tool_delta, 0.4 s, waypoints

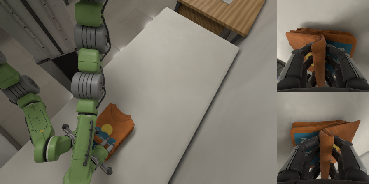R -184 727 48, 32 91 27, 55 -42 72, 3, tips 18 -6 146, 18 13 147, -18 12 147, -18 -7 147. L -105 729 -18, 21 90 37, -61 42 -67, 3, tips 19 3 146, 18 -16 146, -18 -15 147, -18 4 146. Base. Camera 1622, 7 93 36, 100 -8 0

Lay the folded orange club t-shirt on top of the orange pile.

R500492503498500500497t500525485i500461475m500460474r500540472 L501508502502500499497t500474483i500538477m500540476r500465474 B500500500
